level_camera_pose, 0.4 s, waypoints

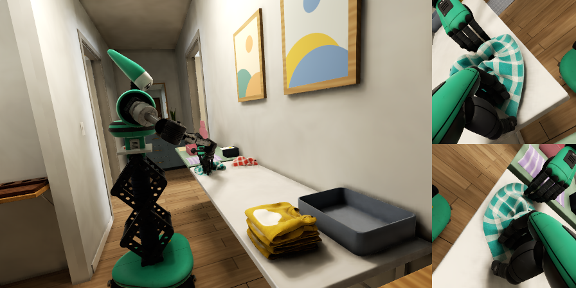R -96 390 1305, 1 100 -1, -30 1 95, 30, tips 15 24 124, 21 69 126, 4 69 125, -12 70 121, -28 72 110. L -141 390 1524, 1 100 0, -25 0 97, 30, tips 15 -25 125, 21 -69 125, 4 -70 125, -12 -70 121, -28 -72 109. Base. Camera 408, -1 16 99, 100 9 0
R476597576501600499470501595030t500500500i500500500m500500500r500500500l500500500 L465598631501600500475500597030t500500500i500500500m500500500r500500500l500500500 B500500500

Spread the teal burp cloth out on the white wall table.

R476599576501600499470501595030 L464599631501600500475500597030i500500501
